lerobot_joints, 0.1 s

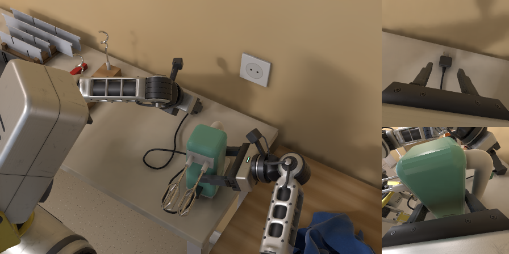R joints 58 44 -39 79 -53 92 -70, 469 -161 88, -21 89 -40, 97 23 0, 79. L joints 87 11 -80 74 -133 82 66, 631 26 56, 64 5 -76, 7 -100 -1, 61. Torso joints 295. Camera -115 -517 972, 55 39 -74, 59 -81 1
{"right_j1.pos": 57.9, "right_j2.pos": 44.1, "right_j3.pos": -39.3, "right_j4.pos": 78.8, "right_j5.pos": -53.3, "right_j6.pos": 92.5, "right_j7.pos": -69.6, "right_grip.pos": 72, "left_j1.pos": 86.8, "left_j2.pos": 10.8, "left_j3.pos": -79.7, "left_j4.pos": 73.7, "left_j5.pos": -132.7, "left_j6.pos": 81.8, "left_j7.pos": 66.2, "left_grip.pos": 55, "t1.pos": 295.1}

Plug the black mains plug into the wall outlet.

{"right_j1.pos": 57.9, "right_j2.pos": 44.2, "right_j3.pos": -39.2, "right_j4.pos": 78.9, "right_j5.pos": -53.1, "right_j6.pos": 92.4, "right_j7.pos": -69.6, "right_grip.pos": 62, "left_j1.pos": 86.0, "left_j2.pos": 10.5, "left_j3.pos": -80.1, "left_j4.pos": 72.1, "left_j5.pos": -133.2, "left_j6.pos": 80.4, "left_j7.pos": 65.7, "left_grip.pos": 55, "t1.pos": 295.3}
